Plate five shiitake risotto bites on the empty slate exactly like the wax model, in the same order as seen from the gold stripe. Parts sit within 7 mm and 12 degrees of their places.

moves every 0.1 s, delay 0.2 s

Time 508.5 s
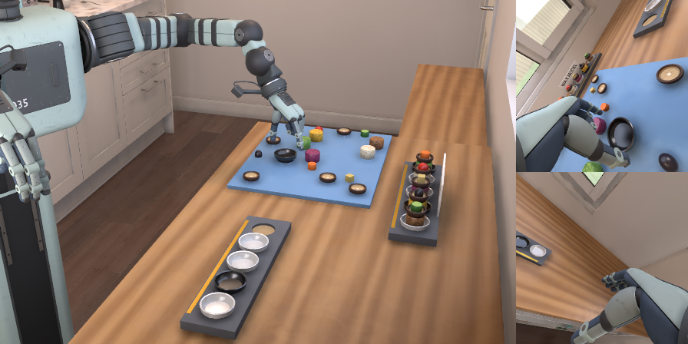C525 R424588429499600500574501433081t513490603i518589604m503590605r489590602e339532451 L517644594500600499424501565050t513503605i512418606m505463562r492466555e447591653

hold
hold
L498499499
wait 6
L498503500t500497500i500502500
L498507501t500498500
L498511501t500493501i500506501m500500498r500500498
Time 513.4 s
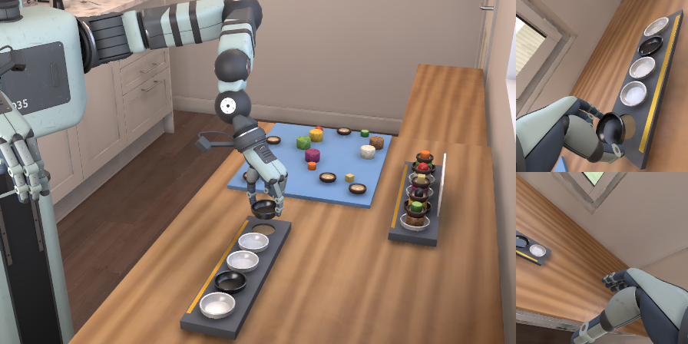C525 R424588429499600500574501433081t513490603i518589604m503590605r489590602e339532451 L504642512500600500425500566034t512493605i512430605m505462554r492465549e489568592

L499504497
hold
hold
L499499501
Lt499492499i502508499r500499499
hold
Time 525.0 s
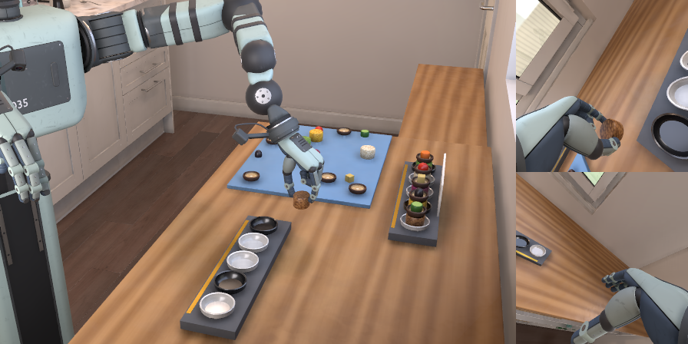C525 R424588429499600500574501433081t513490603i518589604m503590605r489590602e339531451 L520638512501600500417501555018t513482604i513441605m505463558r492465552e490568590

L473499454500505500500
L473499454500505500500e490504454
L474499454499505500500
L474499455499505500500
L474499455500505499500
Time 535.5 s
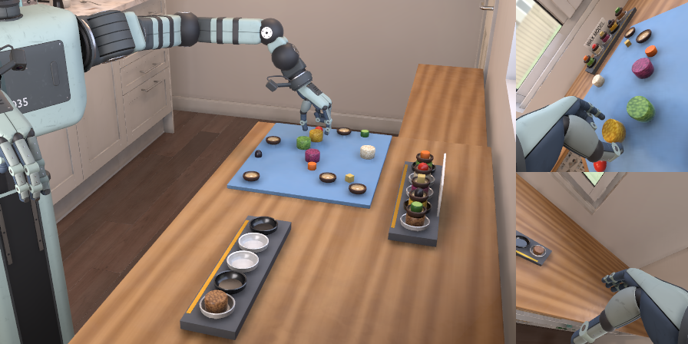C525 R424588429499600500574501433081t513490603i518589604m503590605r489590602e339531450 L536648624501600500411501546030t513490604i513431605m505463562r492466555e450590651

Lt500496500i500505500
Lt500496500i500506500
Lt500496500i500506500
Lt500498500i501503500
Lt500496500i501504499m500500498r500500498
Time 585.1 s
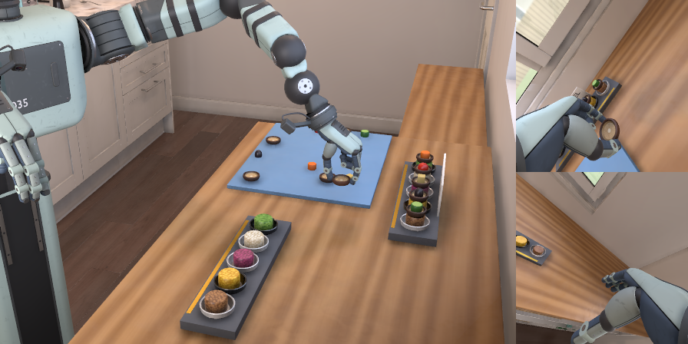C525 R424588429499600500574501433081t513490603i518589604m503590605r489590602e339532451 L541638532501600500409501540021t512485604i512439605m505463558r492466552e487560596

L470499457499509500500
L470499457499510500500
L470499458500510500500
L469499457500509500500e496502466
L470500458500509500500
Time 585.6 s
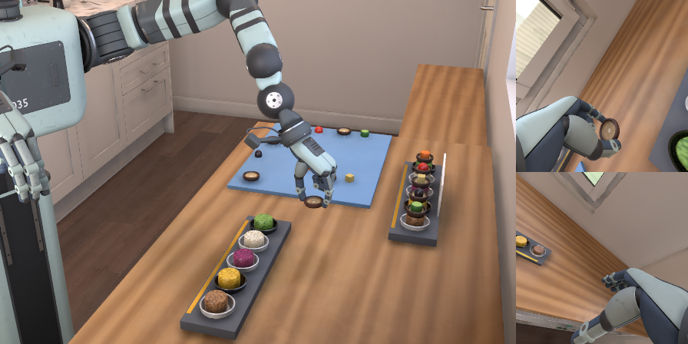C525 R424588429499600500574501433081t513490603i518589604m503590605r489590602e339532451 L526638508501600500417501556021t512485604i512439605m505463558r492466552e487558581

L471499458499509500500
L470499458499510500500
L470499458500510500500
L470499458500509500500
L471499458499509500500
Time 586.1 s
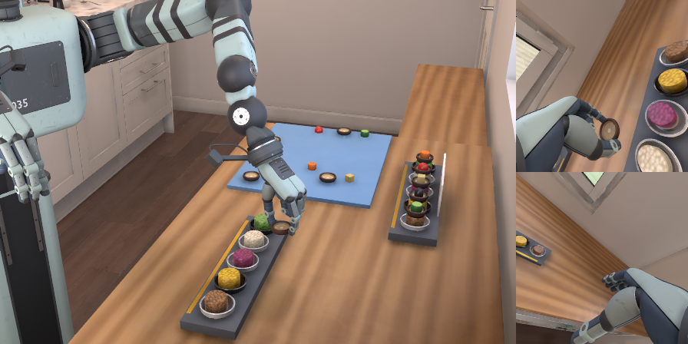C525 R424588429499600500574501433081t513490603i518589604m503590605r489590602e339532451 L510638484501600500429501570021t512485604i512439605m505463558r492466552e484558563

L471499459499509500500
L473500462500509500500e483512468
L475500465500510500500
L479501472499510500500
L483501477499509500500
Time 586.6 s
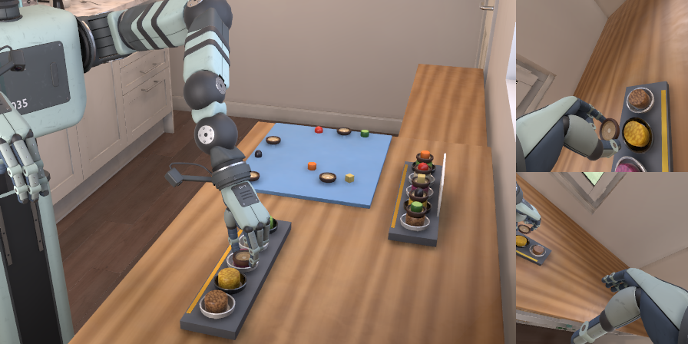C525 R424588429499600500574501433081t513490603i518589604m503590605r489590602e339532451 L494638460501600500442501581021t512485604i512439605m505463558r492466552e475561544

L488502483500507500500
L491502488500505500500
L494502493499503500500
L496502497
hold
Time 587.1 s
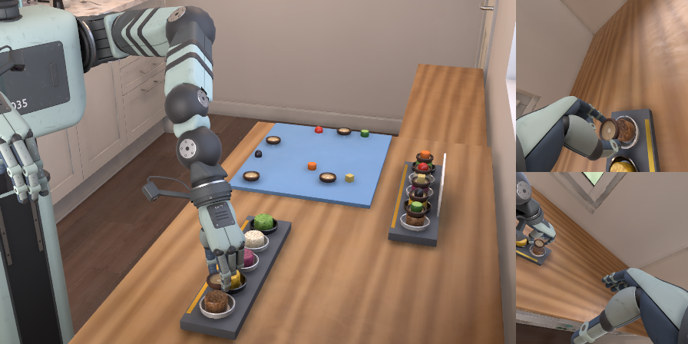C525 R424588429499600501574501433081t513490603i518589604m503590605r489590602e339532451 L486639448501600500455500589021t512485604i512439605m505463558r492466552e468565535

hold
L500499502
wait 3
L500499502
L501499503
hold
hold
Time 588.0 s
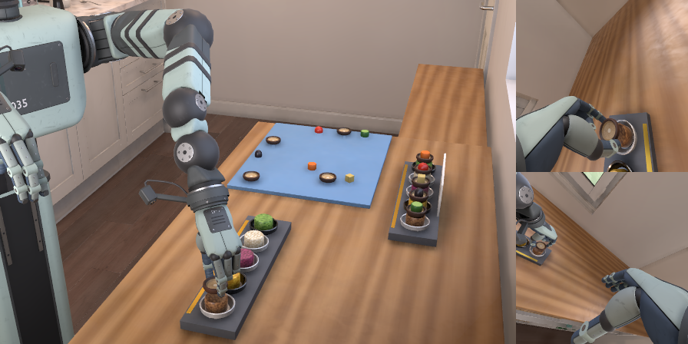C525 R424588429499600501574501433081t513490603i518589604m503590605r489590602e339532451 L485640447501600499456501590021t512485604i512439605m505463558r492466552e467565534

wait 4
L500504502
L500508502
L500507502
L500504501t499496500i501504500
L499502501t500499500i500501500
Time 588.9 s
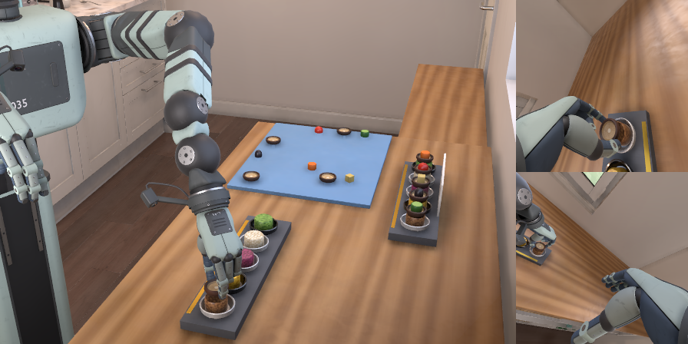C525 R424588429499600501574501433081t513490603i518589604m503590605r489590602e339532451 L485641447501600499456501590021t512485604i512439605m505463558r492466552e468566534

L499501502t500501500i500499500
hold
Lt500501500i500499500
Lt500501500i500499500
Lt500503500i500497500
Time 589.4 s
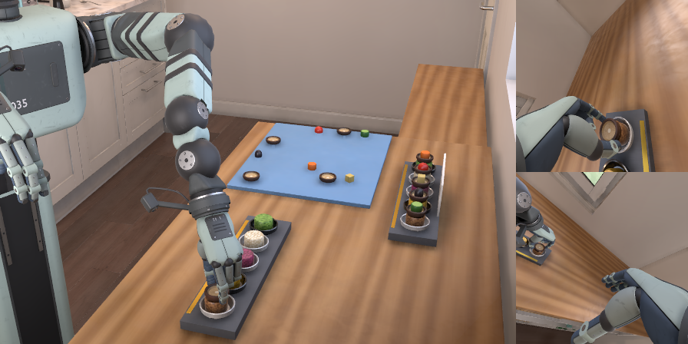C525 R424588429499600501574501433081t513490603i518589604m503590605r489590602e339532451 L485643447501600499456501590024t512486605i512437606m505463558r492466552e468567534

Lt500506500i500493500m500500501r500500501
Lt500504500i500494500m500500503r500500502
Lt501502500m500500503r500500503
Lm500500503
L500494501
L500488503r500500501
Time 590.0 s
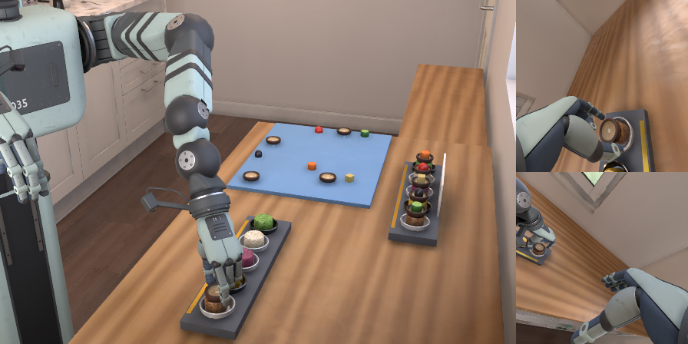C525 R424588429499600501574501433081t513490603i518589604m503590605r489590602e339532451 L485643447501600499456501590031t512491605i512431606m505464561r492466554e468567534

L500483509
L501481517t500502500i500498500
L503485531t500503500i500496500
L505491544t500503500i500497500
L505496551e524489541
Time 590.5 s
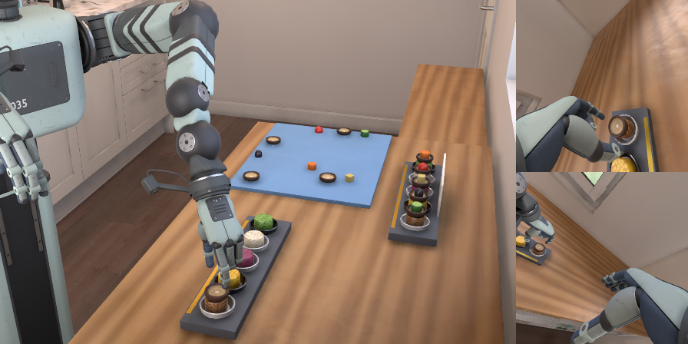C525 R424588429499600501574501433081t513490603i518589604m503590605r489590602e339532451 L486637450501600499456501590032t513491605i512430606m505464562r492466555e470562538

L505498552501501500500e522492543
L504498552
L504499552
L504500552
L505499551
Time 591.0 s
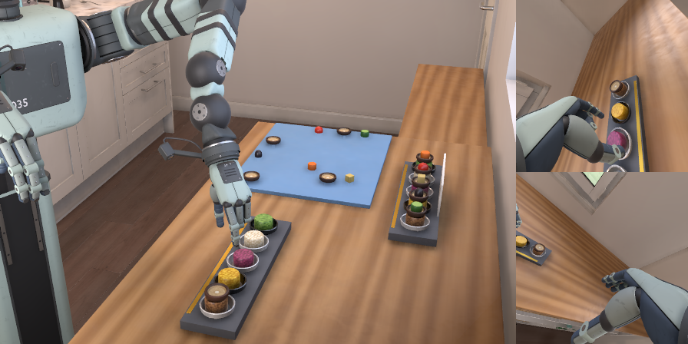C525 R424588429499600501574501433081t513490603i518589604m503590605r489590602e339531451 L488635479501600499457501590036t513494605i512427606m505464562r492466555e482555561

L505499552500501500500
L505499552e505507554
L505499552
L505500552
L504499551
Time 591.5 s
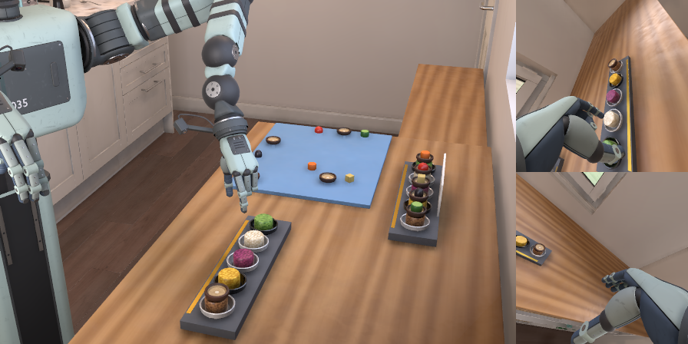C525 R424588429499600501574501433081t513490603i518589604m503590605r489590602e339532451 L491635507501600499457501590036t513494605i512427606m505464562r492466555e486554589

L504499551
L504499551
L505500551500501500500
L505501551
L504503551
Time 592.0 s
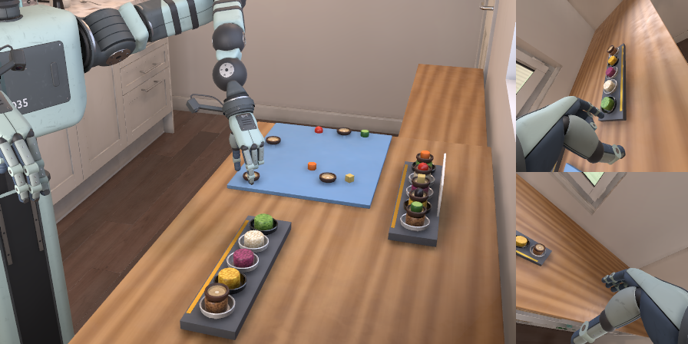C525 R424588429499600501574501433081t513490603i518589604m503590605r489590602e339532451 L494635535501600499458501591036t513494605i512427606m505464562r492466555e480564621

L504506547
L503510541501501500500
L503514533e475530515
L502516525
L501514517
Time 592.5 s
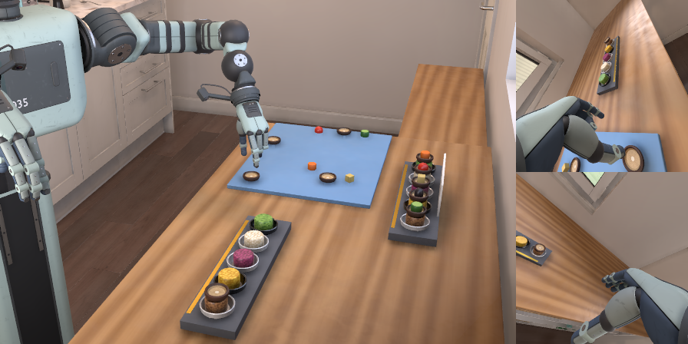C525 R424588429499600500574501433081t513490603i518589604m503590605r489590602e339532451 L496639560501600498459502591036t513494605i512427606m505464562r492466555e463593642

L500512510
L500508505
L499505503
L499502501
hold
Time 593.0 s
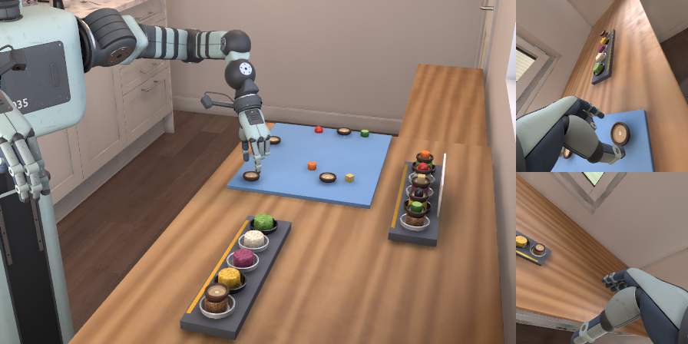C525 R424588429499600500574501433081t513490603i518589604m503590605r489590602e339532451 L496645566501600499459501591036t513494605i512427606m505464562r492466555e455600646

hold
hold
hold
hold
L498499499
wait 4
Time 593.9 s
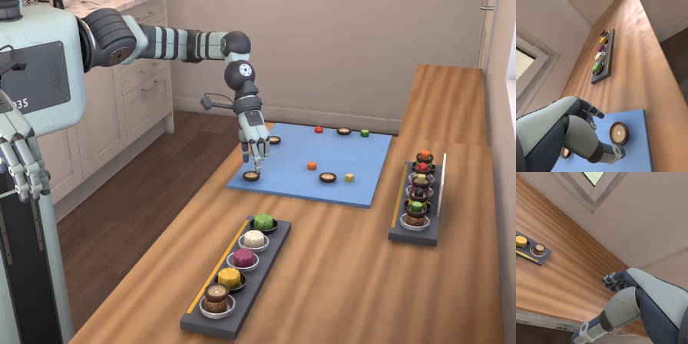C525 R424588429499600500574501433081t513490603i518589604m503590605r489590602e339532451 L496646566501600499459501591036t513494605i512427606m505464562r492466555e455600646

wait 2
L499505500t500497500i500502500
L498511501t500496500
L498513502t500495500i500504500m500500498r500500498
L499511501t500498500i500501500m500500501r500501500
L499507500t500496500i500504500m500500501
L499504500t500496500i500504500r500500501
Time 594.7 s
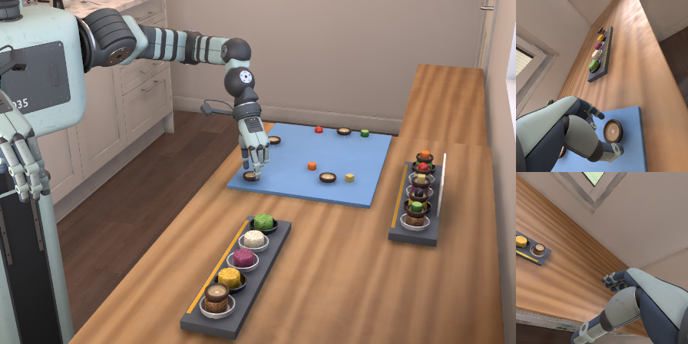C525 R424588429499600500574501433081t513490603i518589604m503590605r489590602e339532451 L496650566501600500459501591031t513490605i512430606m505463561r492466554e454601646

Lt500496500i500504500
Lt500496500i500505500
Lt500496500i500505500
Lt500496500i500506500
Lt500498500i501503500
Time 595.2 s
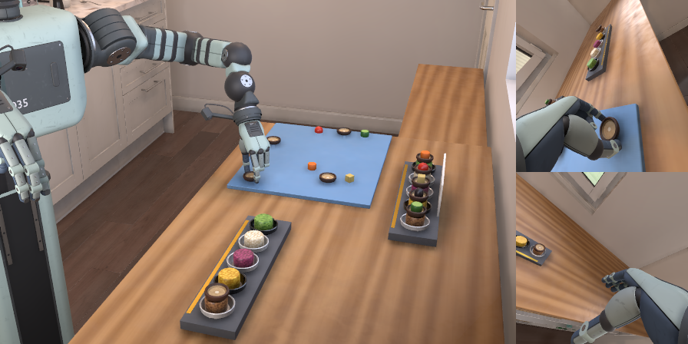C525 R424588429499600500574501433081t513490603i518589604m503590605r489590602e339532451 L496652566501600500459501591023t513485605i512436606m505464562r492466555e454601646

Lt500496499i501505499m500500498r500500498
Lt500494499i501506499m500500497
Li500506499r500500497
L499498500m500500497
L499491500
L498483500
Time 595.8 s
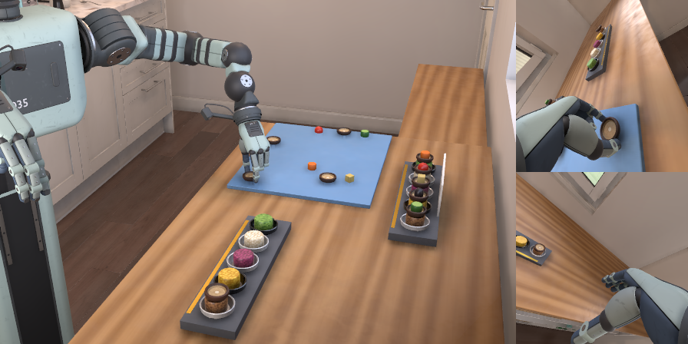C525 R424588429499600500574501433081t513490603i518589604m503590605r489590602e339532451 L496652566501600500459501591021t513484604i513438605m505463560r492466553e454601646

L498475496
L498469490
L497469475500499500500
L497474459500498500500
L496483450
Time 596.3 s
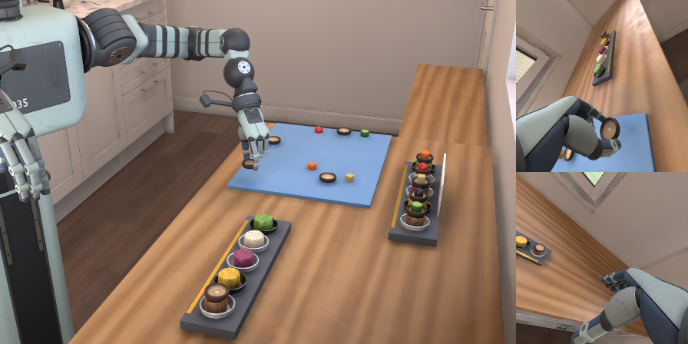C525 R424588429499600500574501433081t513490603i518589604m503590605r489590602e339532451 L496642564501600499459501591021t512484604i512438605m505463558r492466552e457597645

L495492447500499500500
L495498447500498500500
L495499446
L494500445499498500500
L495500445
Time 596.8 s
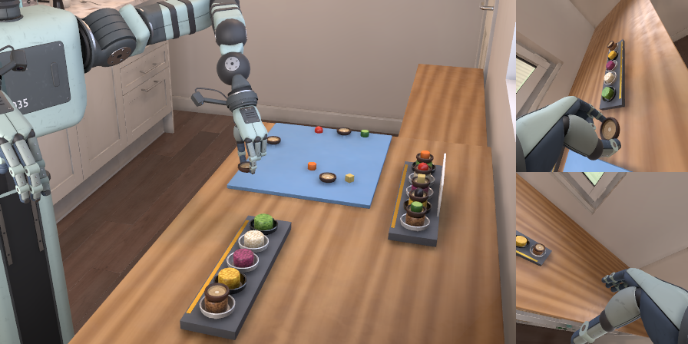C525 R424588429499600500574501433081t513490603i518589604m503590605r489590602e339532451 L495634538501600500456500590021t512484604i512438605m505463558r492466552e477568627

L495500446499499500500
L495499446499498500500
L495499446
L495499446500499500500
L495500446500499500500e494502444
